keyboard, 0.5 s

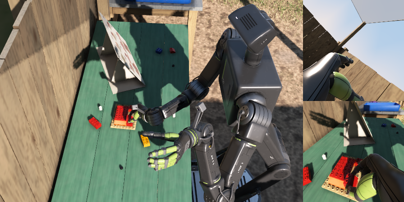R -83 1450 1189, -60 79 6, 8 -1 100, 15, tips 16 26 124, 15 67 125, 7 45 63, -10 43 56, -22 42 50. L 7 891 629, -98 -16 -11, -16 35 92, 96, tips 15 12 123, 21 -106 124, 4 -106 125, -13 -107 122, -28 -104 102. Base. Camera 1512, 1 74 67, 100 -2 0

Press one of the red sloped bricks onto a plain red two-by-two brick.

R> f3 e1 x15
